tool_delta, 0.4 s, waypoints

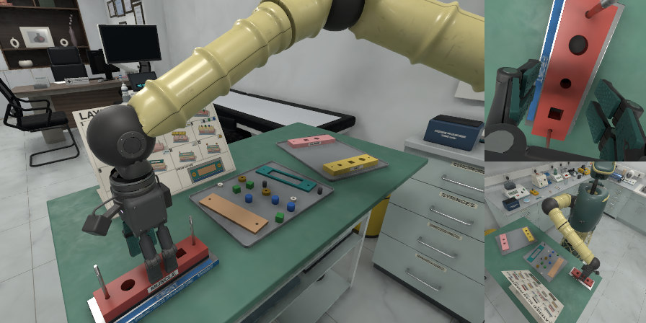R -171 352 332, -1 100 1, -69 -1 72, 68. Camera 431, -1 44 90, 100 2 0

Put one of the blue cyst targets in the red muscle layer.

R443513430500500500477
